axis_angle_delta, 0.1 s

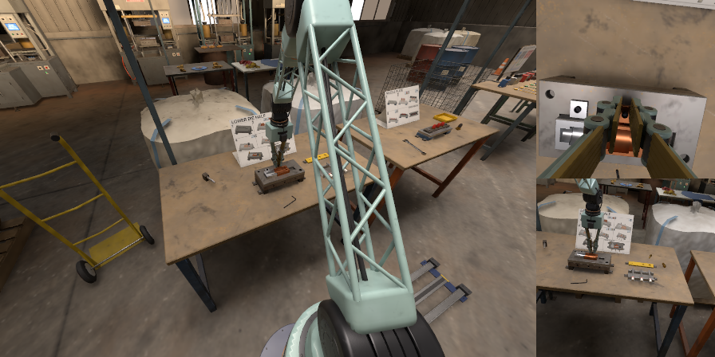R 829 -252 113, 0 0 -100, -3 -100 0, 14. Base. Camera 56 174 775, 67 -32 -67, -43 -90 0

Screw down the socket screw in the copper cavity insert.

position: -0.1 0.4 0.0; rotation: 0.00 0.00 1.00 21.5
base: 0.0 0.0 0.0
